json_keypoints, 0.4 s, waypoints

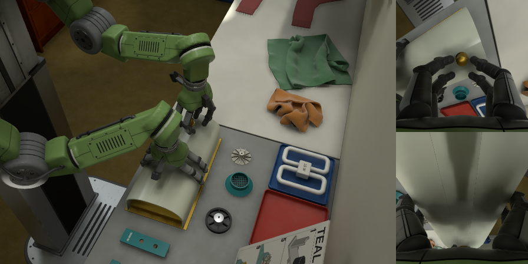R 362 32 825, 0 21 -98, -100 0 0, 126, tips 18 -85 139, 18 84 140, -18 83 141, -18 -83 140. L 376 154 887, 0 0 -100, 47 88 0, 28, tips 18 22 146, 18 -22 146, -18 -22 146, -18 22 146. Base. Camera 612 -515 1704, -20 60 -77, 94 34 2
{"right": {"points": [361.9, 7.5, 942.2, 435.4, 32.2, 825.1, 289.3, 32.2, 824.5], "thumb": [18.3, -85.1, 139.3], "index": [18.4, 84.0, 139.5], "middle": [-18.4, 82.8, 140.6], "ring": [-18.4, -83.4, 140.3]}, "left": {"points": [376.4, 154.5, 1006.9, 387.4, 175.9, 886.9, 364.9, 133.1, 886.9], "thumb": [18.4, 22.0, 146.4], "index": [18.4, -22.3, 146.3], "middle": [-18.4, -21.6, 146.4], "ring": [-18.4, 21.6, 146.4]}, "base": [0.0, 0.0, 0.000]}

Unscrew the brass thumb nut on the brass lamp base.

{"right": {"points": [361.7, 8.0, 940.5, 434.9, 32.8, 823.2, 288.8, 32.9, 823.0], "thumb": [18.3, -51.1, 148.4], "index": [18.4, 26.5, 148.0], "middle": [-18.4, 19.8, 147.6], "ring": [-18.4, -23.3, 148.3]}, "left": {"points": [363.3, 145.6, 1007.4, 387.3, 149.4, 887.4, 339.7, 141.3, 887.3], "index": [18.4, -22.7, 146.2], "middle": [-18.4, -21.7, 146.3], "ring": [-18.4, 21.7, 146.3]}, "base": [-0.1, 0.1, 0.000]}
